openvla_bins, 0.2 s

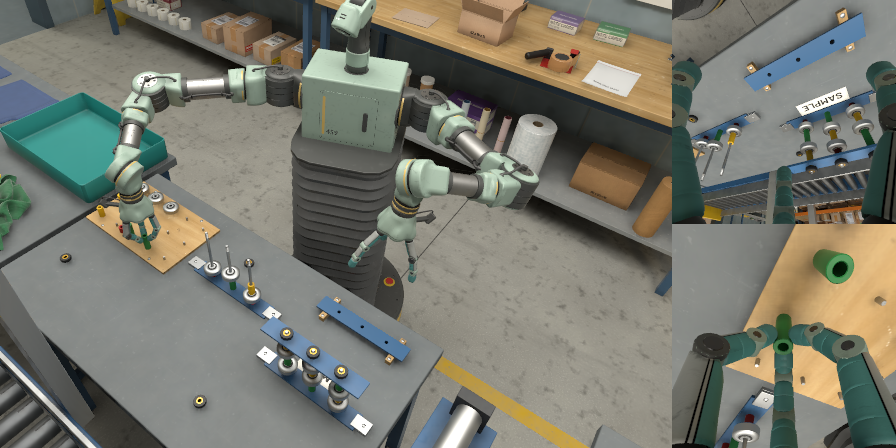R -552 35 1470, -5 71 70, 59 -54 59, 13, tips 0 -16 146, 12 7 147, -13 7 146. L 112 81 1212, -24 74 62, 79 52 -32, 142, tips 0 82 147, 71 -41 147, -71 -41 147. Base. Camera 1136, 5 -71 -70

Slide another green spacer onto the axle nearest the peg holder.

128 128 128 128 128 128 0 128 128 128 128 128 128 128 128 128 128 128 128 128 128 128 255 128 128 128 128 128 128 128 128 128 128 128 128
